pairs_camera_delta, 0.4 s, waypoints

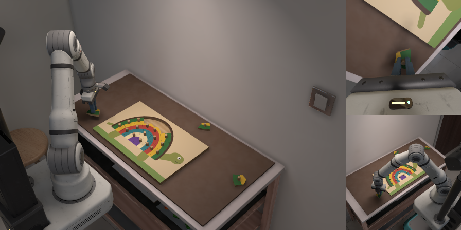R -381 -28 1940, 3 77 64, -18 64 -75, 11. Base. Camera 2068, -3 -77 -64

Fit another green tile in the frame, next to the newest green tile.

position x=+75 y=+3 z=-32 rotation rx=-0.8 ry=-21.3 rz=-18.3 grip=-11 | base forward=+0 left=+0 turn_left=+0.0
